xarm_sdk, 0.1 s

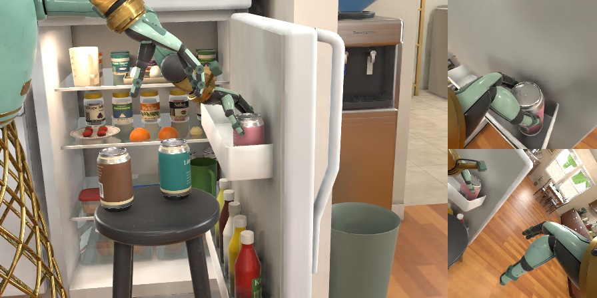R 391 -202 955, 0 0 -100, 100 0 0, 81, tips 13 -10 103, 18 89 104, 3 90 105. L 558 63 822, 50 -31 -81, -53 -84 0, 59, tips 13 -4 105, 17 -76 105, 3 -76 105. Camera 391 -1070 1110, 10 95 -28, 99 -11 -2
right.set_servo_cartesian([390.6, -201.9, 955.4, -179.9, 0.0, 90.0])
right.set_gripper_position(850)
right.move_thumb(12.6, -10.3, 103.3)
right.move_index(17.8, 89.0, 104.3)
right.move_middle(3.4, 89.6, 105.3)
left.set_servo_cartesian([558.2, 63.5, 821.9, -179.8, -36.2, -32.4])
left.set_gripper_position(626)
left.move_thumb(13.3, -3.6, 104.5)
left.move_index(17.1, -75.6, 105.3)
left.move_middle(3.1, -75.6, 104.8)

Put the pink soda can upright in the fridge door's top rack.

right.set_servo_cartesian([390.5, -201.9, 955.4, -180.0, 0.0, 90.0])
left.set_servo_cartesian([557.6, 62.7, 821.5, -180.3, -35.8, -32.2])
left.set_gripper_position(474)
left.move_thumb(13.3, -15.6, 104.5)
left.move_index(17.1, -67.6, 105.3)
left.move_middle(4.1, -71.6, 104.8)
